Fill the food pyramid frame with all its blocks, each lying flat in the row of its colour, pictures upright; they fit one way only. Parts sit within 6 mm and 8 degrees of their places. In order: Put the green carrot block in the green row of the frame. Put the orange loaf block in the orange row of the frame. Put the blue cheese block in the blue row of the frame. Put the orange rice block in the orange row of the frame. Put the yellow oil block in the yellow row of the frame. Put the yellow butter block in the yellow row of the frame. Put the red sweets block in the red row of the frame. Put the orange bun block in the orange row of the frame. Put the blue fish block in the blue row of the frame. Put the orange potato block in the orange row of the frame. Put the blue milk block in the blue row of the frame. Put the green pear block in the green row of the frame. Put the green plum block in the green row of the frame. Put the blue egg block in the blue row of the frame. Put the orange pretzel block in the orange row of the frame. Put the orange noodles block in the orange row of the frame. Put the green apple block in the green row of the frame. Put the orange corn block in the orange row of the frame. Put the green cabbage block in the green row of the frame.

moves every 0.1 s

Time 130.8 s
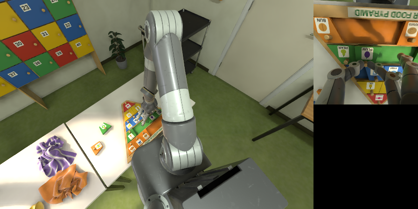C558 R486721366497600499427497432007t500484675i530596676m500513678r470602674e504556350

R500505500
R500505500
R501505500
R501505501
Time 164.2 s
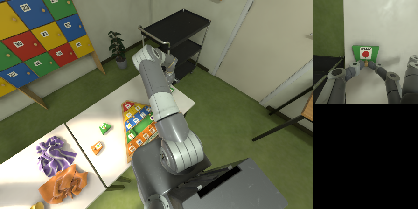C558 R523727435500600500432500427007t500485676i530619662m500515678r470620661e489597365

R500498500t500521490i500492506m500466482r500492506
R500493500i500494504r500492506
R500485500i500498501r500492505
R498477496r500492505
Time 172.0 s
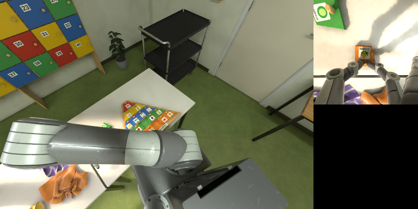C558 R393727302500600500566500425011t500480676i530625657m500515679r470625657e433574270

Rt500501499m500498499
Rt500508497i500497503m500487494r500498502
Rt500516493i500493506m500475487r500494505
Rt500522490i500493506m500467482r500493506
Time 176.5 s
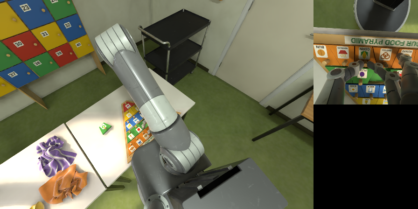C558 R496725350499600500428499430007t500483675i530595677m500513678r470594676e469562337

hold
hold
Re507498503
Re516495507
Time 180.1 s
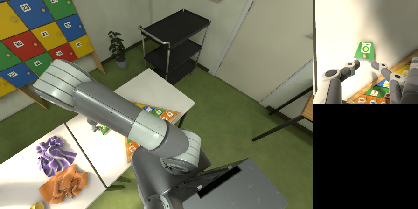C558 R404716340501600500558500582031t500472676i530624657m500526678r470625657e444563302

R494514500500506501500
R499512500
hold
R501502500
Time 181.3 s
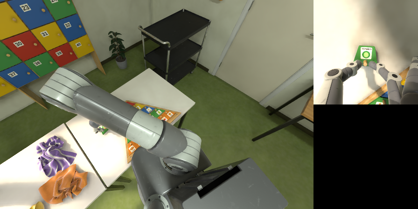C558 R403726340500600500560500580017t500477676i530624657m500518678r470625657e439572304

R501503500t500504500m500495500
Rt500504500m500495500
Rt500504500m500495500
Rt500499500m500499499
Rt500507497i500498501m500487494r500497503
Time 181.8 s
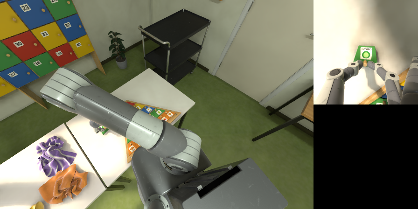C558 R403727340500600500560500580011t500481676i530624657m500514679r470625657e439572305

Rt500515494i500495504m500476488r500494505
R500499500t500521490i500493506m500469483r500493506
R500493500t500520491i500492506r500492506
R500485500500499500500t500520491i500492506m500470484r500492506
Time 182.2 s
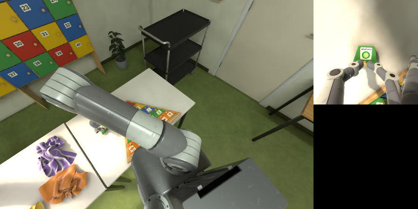C558 R404726340500600500560500580007t500482675i530618663m500512677r470618663e439572304

R503477500500496500500i500492506r500492506
R508473501500491500500i500492505r500492505
R519476504500479500500i500492505r500492505
R529482506500466499500i500492505r500492505
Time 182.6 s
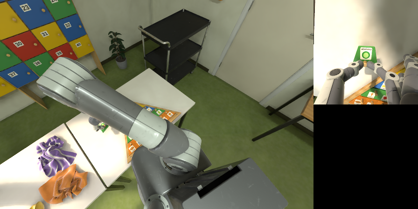C558 R408715341499600500545500589007t500482675i530607670m500512677r470608669e446562305

R535490508500458499500i500492505r500492505
R538497508500453500500i500493504r500492504
R540500507500452500500i500496502r500493503
R540500508499453499500
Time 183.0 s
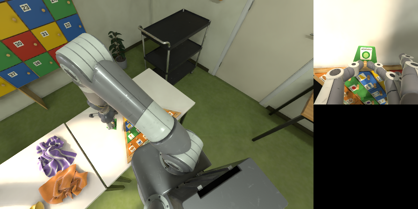C558 R424713344499600501477499597007t500482675i530599675m500512677r470598675e457555316

R539500508499453499500i500498500r500496502
R540500508500452500500
R540500508500452500500i500497501
R540500507499453500500
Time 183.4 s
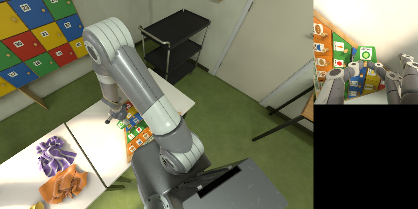C558 R441713347499600501417499556007t500482675i530597675m500512677r470594676e470551327

R539500508499453500500
R540500508500452500500
R540500507500452500500
R539500507500453499500
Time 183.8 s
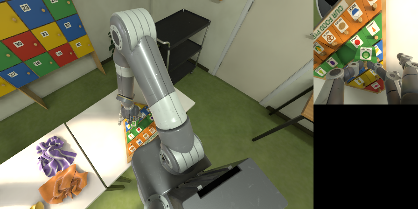C558 R459713351499600500401499486007t500482675i530595676m500512677r470594677e485550336

R537501508500457499500
R532504507500462500500
R522510504500474500500
R511515502500487500500
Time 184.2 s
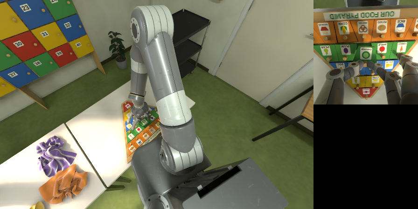C558 R472715353499600499424499435007t500482675i530595676m500512677r470594677e495551342

R503515501500495499500
R501512500
R501507500
R500502500
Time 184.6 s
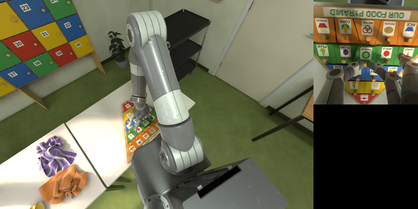C558 R473721354500600499427499432007t500482675i530595676m500512677r470594677e491555344

hold
hold
hold
R500501499500499501500
R500502498501498501500
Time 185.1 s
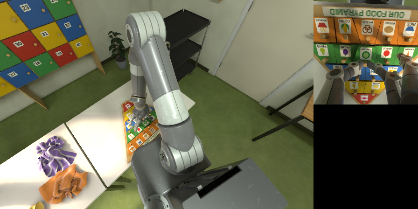C558 R473721354500600499427499432007t500482675i530595676m500512677r470594677e491555344

R500503499
R499504499
R500505500
R500505500
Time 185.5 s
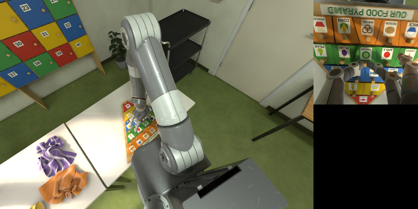C558 R473723353499600500428499430007t500482675i530595676m500512677r470594677e487556344

R500505500
R500505500
R500504500
R500501500
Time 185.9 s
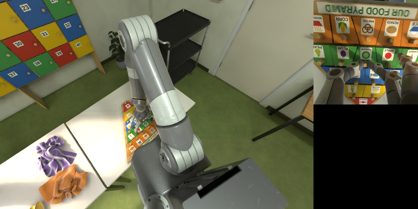C558 R473725353499600500428499430007t500482675i530595676m500512677r470594677e485558344

hold
hold
R500501500t500517492i500499500m500474487
Rt500507497m500489495
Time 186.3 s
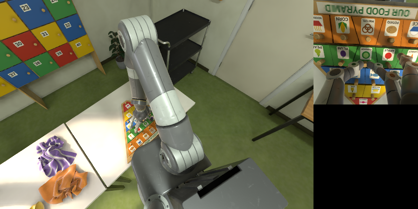C558 R473725353499600500428499430007t500482675i530595676m500512677r470594677e485558344

R500501500t500499500i500501500m500501500
R500500500t500498500i500501500m500502500
R500494500t500497500m500503500
R500486500t500496500m500503500
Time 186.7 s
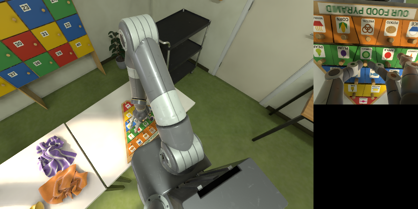C558 R473724353499600500428499430012t500480675i530596676m500515678r470594677e486557344

R500474500t500489500i500512494m500513500r500513494
R501465500t500481501i500518489m500520501r500517491
R500457501t500475501i500522486m500526501r500521487
R500453501i500516489m500521500r500518487
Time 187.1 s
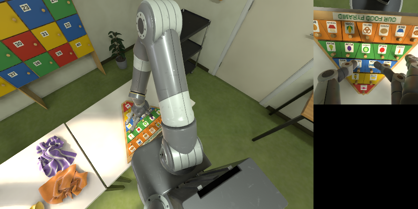C558 R473707353499600501428500430054t500460676i530615664m500537679r470613666e500546339

R499453501i500511492r500513490
R499456501i500506495r500508493
R499463502499500499500
R499470502i500502498
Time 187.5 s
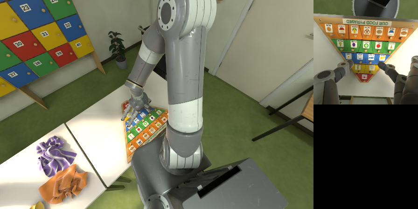C558 R473689354500600501428500430071t500452676i530623658m500546678r470623658e514535328

R498482501r500502499
R499491501i500501499
hold
hold
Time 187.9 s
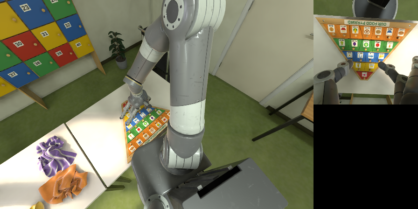C558 R473685354500600500428500430071t500452676i530624657m500546678r470625657e517533324

hold
hold
hold
hold
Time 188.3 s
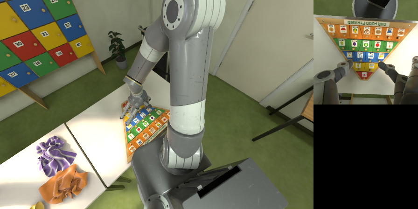C558 R473685354500600500428500430071t500452676i530624657m500546678r470625657e517533324

hold
hold
hold
hold
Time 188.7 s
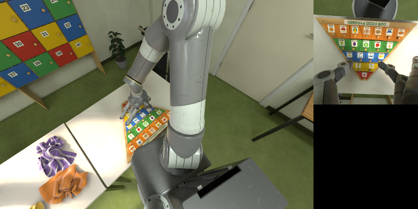C558 R473685354500600500428500430071t500452676i530624657m500546678r470625657e517533324

done
